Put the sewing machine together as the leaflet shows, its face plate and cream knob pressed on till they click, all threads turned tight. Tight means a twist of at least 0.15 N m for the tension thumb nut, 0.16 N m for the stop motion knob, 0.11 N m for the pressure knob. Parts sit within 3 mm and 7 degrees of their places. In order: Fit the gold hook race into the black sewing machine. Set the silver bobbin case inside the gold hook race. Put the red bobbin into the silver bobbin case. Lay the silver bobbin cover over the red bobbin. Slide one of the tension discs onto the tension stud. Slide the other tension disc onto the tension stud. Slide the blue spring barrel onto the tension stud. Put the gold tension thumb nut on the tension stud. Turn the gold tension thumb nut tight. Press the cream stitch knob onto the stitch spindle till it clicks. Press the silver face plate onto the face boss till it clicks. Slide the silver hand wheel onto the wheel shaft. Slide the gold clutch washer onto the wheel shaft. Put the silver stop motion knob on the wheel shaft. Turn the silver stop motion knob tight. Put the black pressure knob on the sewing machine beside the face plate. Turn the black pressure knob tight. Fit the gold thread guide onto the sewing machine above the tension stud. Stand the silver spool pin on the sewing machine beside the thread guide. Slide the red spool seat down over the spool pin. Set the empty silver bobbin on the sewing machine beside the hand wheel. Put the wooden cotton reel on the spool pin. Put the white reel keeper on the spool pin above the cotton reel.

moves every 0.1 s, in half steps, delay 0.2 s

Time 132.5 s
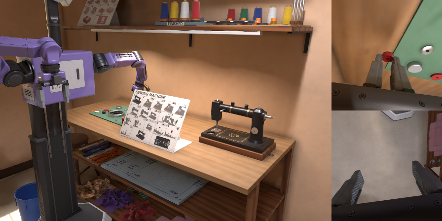C517 R391580521500600500565500576094e309520501 L455644794473593525437503423019e459552708

L660468415494528491500
L656466407494528491500
L652464399494530491500
L646464393495530494500
L641462386496532495500
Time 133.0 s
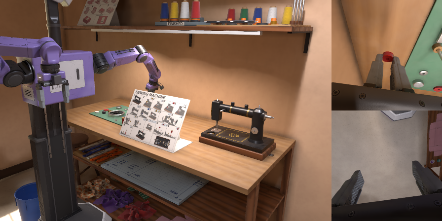C517 R391580521500600500565500576094e309520501 L483639780483595526425505434018e467542697

L635462379496532495500
L629460372496534495500
L619460367498534496500
L612458362498536499500
L604460356498536499500
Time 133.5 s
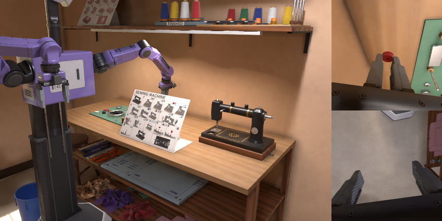C517 R391580521500600500565500576094e309520501 L510631757492596527413507451018e473534682

L598458351500538500500
L588460344501538498500
L582458339503540500500
L571458333503542500500
L564458330504542501500
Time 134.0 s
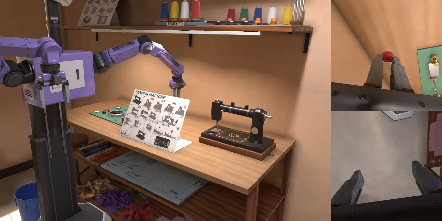C517 R391580521500600500565500576094e309520501 L531623725501596529403508477018e475526664

L550460327506544502500
L543462324508544503500
L530464322510546503500
L519466319510546503500
L506468319513548502500
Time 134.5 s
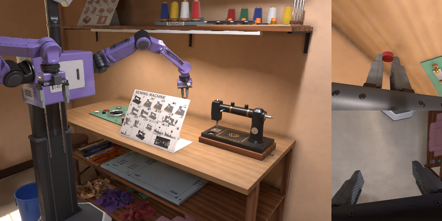C517 R391580521500600500565500576094e309520501 L541615692509594531400507507018e471520644

L498470320515548504500
L487474325518548503500
L480476334518546503500
L475482363515540504500
L479488399512530501500
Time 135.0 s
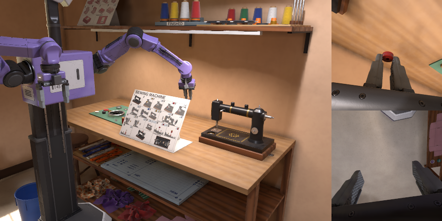C517 R391580521500600500565500576094e309520501 L541609657519591537408503539018e460516622

L485494441506518502500
hold
hold
L501500498
hold
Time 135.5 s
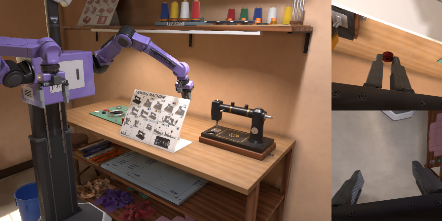C517 R391580521500600500565500576094e309520501 L538607644523589539414500551018e454516615

hold
B501500500
B509500500
L500500500 B522500500
B538500501
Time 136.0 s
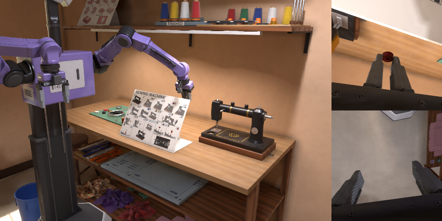C517 R391579520500600500565500576094e310520501 L538607644523589538414500551018e455516614

L509506492502500501500 B550500502
B558500502
B559500502
B554500501
B543500501
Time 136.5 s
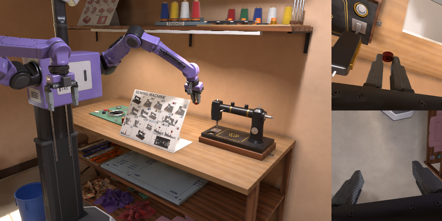C517 R409580506500600500564500576094e329520484 L556608629522589539414500551018e474516598

B529500501
hold
hold
hold
hold
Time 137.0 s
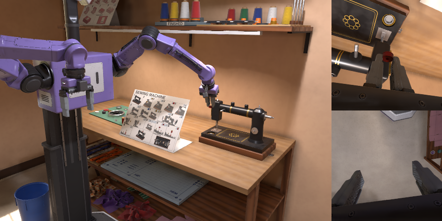C517 R422580495500600500564500577094e340520476 L569608619522589539414499550018e484516590

hold
hold
hold
hold
hold
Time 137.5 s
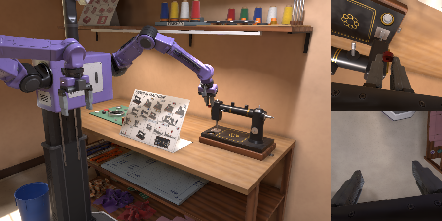C517 R421580496500600500564500577094e340520476 L568608620522589539414500550018e483516590

hold
hold
hold
R500504500 L500504500
R499514502e500514500 L499514502e500514500
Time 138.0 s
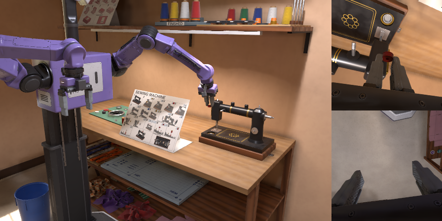C517 R421580496500600500564500577094e340520476 L568607620522589539414500550018e483516590

R499530502e500530500 L499530502e500530500
R500548500e500546500 L500548500e500548500
R501564498e501558498 L501564498e503560500
R501568498e501562498 L501568498e503564500
R500568500e501562498 L500568500e503564500
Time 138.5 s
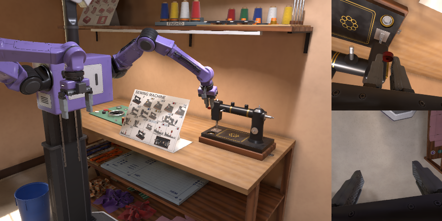C517 R421585496500600500564500577094e340525476 L567612620522589539414500550018e484522590

R499560502e500560500 L499560502e500560500
R499558502e500560500 L499560502e500560500
R500558500e500560500 L500558500e500560500
R500558500e500560500 L500558500e500560500
R500560500e500560500 L500558500e500560500
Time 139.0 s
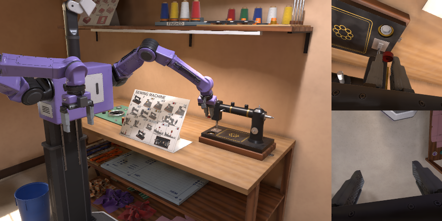C517 R421597496500600500564500577094e340537476 L568625620522589539414500550018e484534590

R500554500e499558502 L500554500e497556500
R500542500e498550503 L500542500e496548502
Re499534502
hold
hold
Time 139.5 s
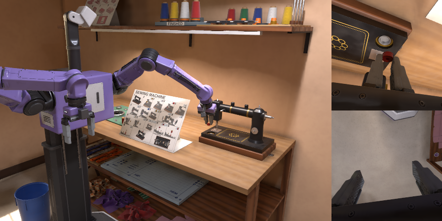C517 R421608496500600500564500577094e340548476 L568635620522589539414500550018e484544591

hold
L500502500500500500509
L503506502
L508512506
L516524512
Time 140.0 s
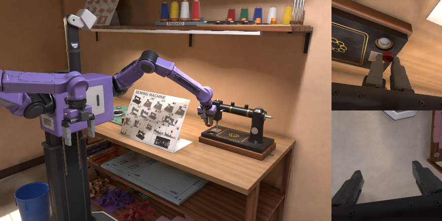C517 R421608496500600500564500577094e340549476 L568636620522589539414500550019e484544591

L522536517
L524542518501500498500
L521542516
L513534510
L506524505
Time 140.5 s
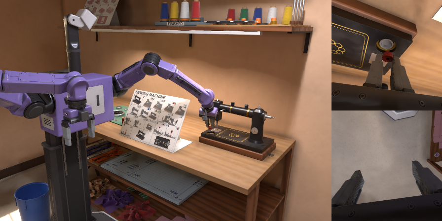C517 R421608496500600500564500577094e340549476 L571642622522589539414500550019e488549592

L502514501
hold
hold
hold
hold
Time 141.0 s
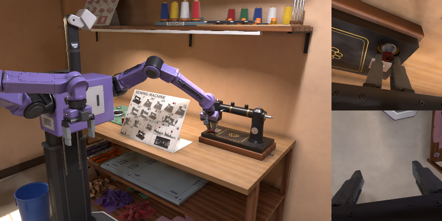C517 R421608496500600500564500577094e340549476 L572645623523589539414500550019e490551592

L502504501
L502508501500498500500
L503512502
L502514501
hold
L500506500
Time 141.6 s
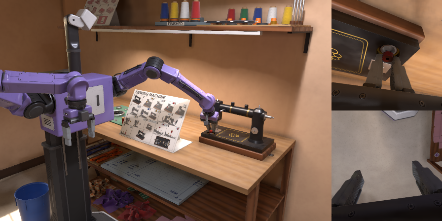C517 R421608496500600500564500577094e340549476 L572647624523589540413500550019e490552592

hold
L500500500500500500514
hold
hold
hold
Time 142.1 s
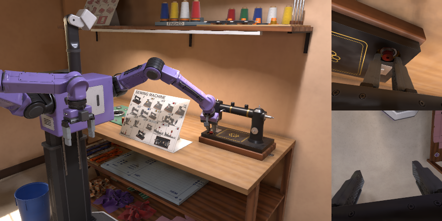C517 R421608496500600500564500577094e340549476 L573648624523589540413500550033e491553592

hold
L494492498
L488482496
L477464490
L466450492498496499500
L454446507494486498500
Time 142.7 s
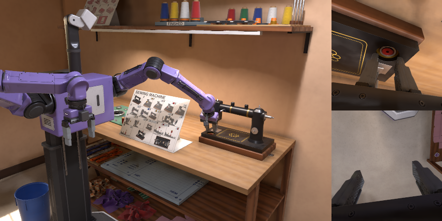C517 R421608496500600500564500577094e340549476 L571646623523589540413500550033e489551591

L443454535488474499500
L431468570483456499500
L420480600478442499500
L412490621476432499500
L405492631476426499497
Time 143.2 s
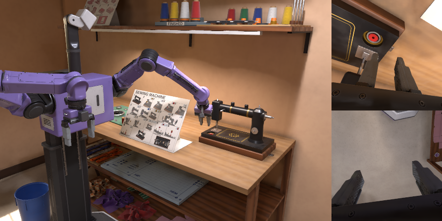C517 R421608496500600500564500577094e340549476 L559637633515592536404505528033e483541594

L398494633479424501500
L392494634480424503500
L388496636483424502500
L384496638486422505500
L380496637488422506500
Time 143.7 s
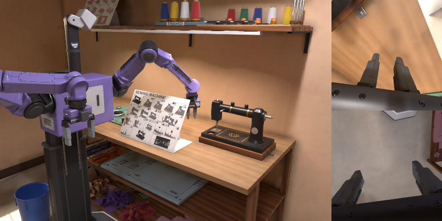C517 R421608496500600500564500577094e340549476 L539636659500597525403506477030e483532608

L377494637491424508500
L375494636493426510500
L372494634494428511500
L371494633497428513500
L368494633499430514500
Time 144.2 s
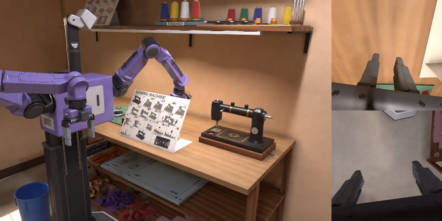C517 R421608496500600500564500577094e340549476 L517635683485598516423499436030e485529623

L368494633501430516500
L365494633503432515500
L363494632505434516500
L363494629507436518500
L361494628508438519500
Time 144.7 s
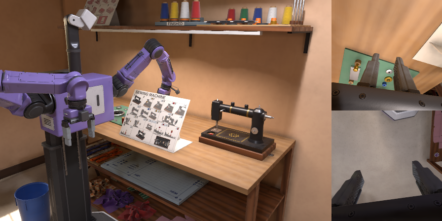C517 R421608496500600500564500577094e340549476 L489634711470595503466493406030e490533640

L361494625510440520500
L363494622511442521500
L371494615511448521500
L393496597511458519500
L420496572509470515500
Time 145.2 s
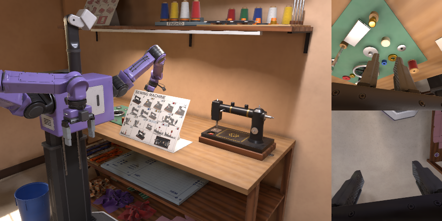C517 R421608496500600500564500577094e340549476 L465633732460591495502495400030e491545661

L452496543507482508500
hold
hold
hold
hold
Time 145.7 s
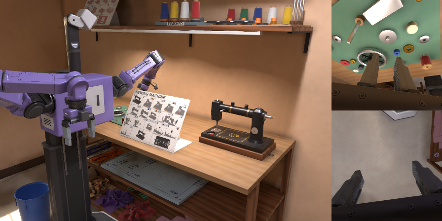C517 R421608496500600500564500577094e340549476 L455633742456589492517499401030e490551669

L496510502
L490522500
L482544497
L474562495
L468574493
L465578493
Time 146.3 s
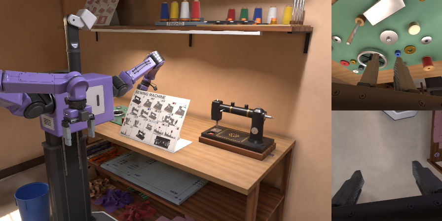C517 R421608496500600500564500577094e340549476 L453637742455589492516500401030e490553671

L465572493502500501500
L468562493
L474546495
L482530497
L490518497
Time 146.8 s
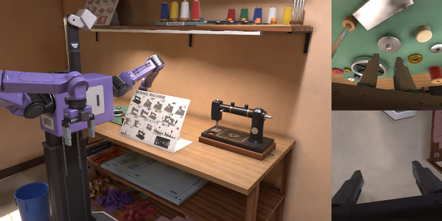C517 R421608496500600500564500577094e340549476 L446652740455589493517500401030e490559675

L496508499
hold
hold
hold
L500504500
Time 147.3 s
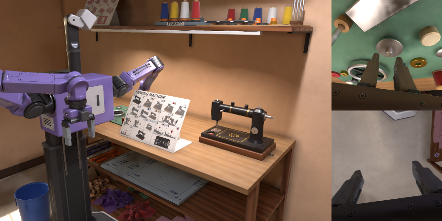C517 R421608496500600500564500577094e340549476 L445654740455589493516500401030e490560676

L501508498500498500500
L500516497
L500522497498498499500
L500522497
L500520497
hold
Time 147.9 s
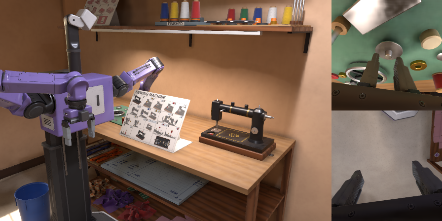C517 R421608496500600500564500577094e340549476 L445657740455589492518500402030e489561677

hold
hold
L500500500500500500470
hold
hold
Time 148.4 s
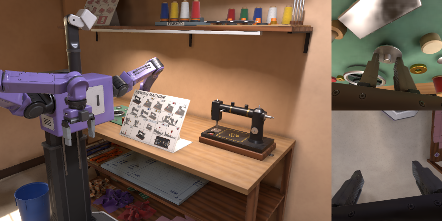C517 R421608496500600500564500577094e340549476 L445658739455589492517500402012e489562678

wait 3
L500492500
L500484500
L500464500
L504448495500502500500
R498500499 L523436480500508497500
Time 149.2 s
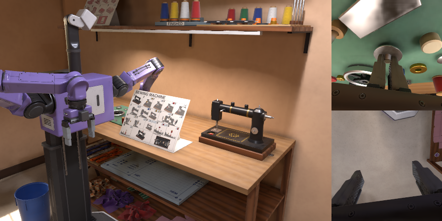C517 R421608496500600500564500577094e340549476 L445656740455589492518500402012e489561677

L548436461496516495500
L580444435493528490500e510420425
L606454415491538485500e508414408
L625464399489546484500e502412396
L634468391491550483500
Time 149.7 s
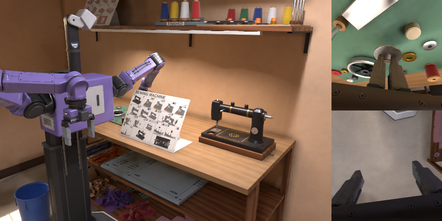C517 R421608496500600500564500577094e340549476 L453646733458591495508498400012e492549666

L638472386491552483500
L638472382491554483500
L640474380492558484500
L639474378492560484500
L639476378494562485500
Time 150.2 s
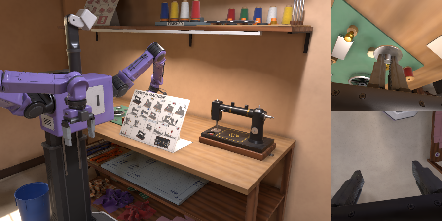C517 R421608496500600500564500577094e340549476 L479640713468595502474493404012e490535644

L638476376497564485500
L636478375498566486500
L636480375498568486500
L635482374500570487500
L634484371503572487500
